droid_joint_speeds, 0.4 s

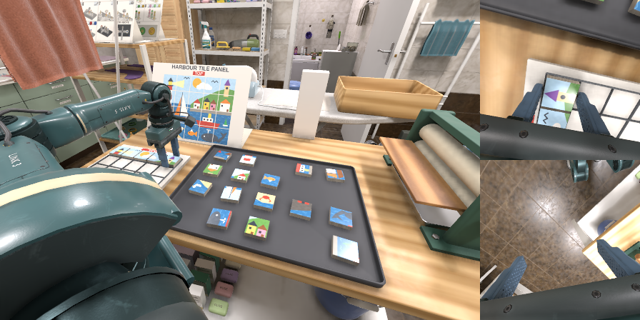R joints -13 131 37 94 -48 103 -153, 380 -338 1098, 0 0 -100, 0 100 0, 110. L joints 88 103 -86 88 -90 92 -73, 285 633 830, 0 0 -100, -85 -52 0, 54. Torso joints 249. Base. Head 49 34. Camera 88 66 1196, 55 62 -56, 75 -66 0

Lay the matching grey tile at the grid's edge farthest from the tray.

[0.00, 0.00, 0.00, 0.00, 0.00, 0.00, 0.00, 0.00, 0.01, 0.00, 0.07, 0.01, -0.01, 0.09, 0.02, 0.51, 0.000, 0.000, 0.000, 0.000, 0.00, 0.00]
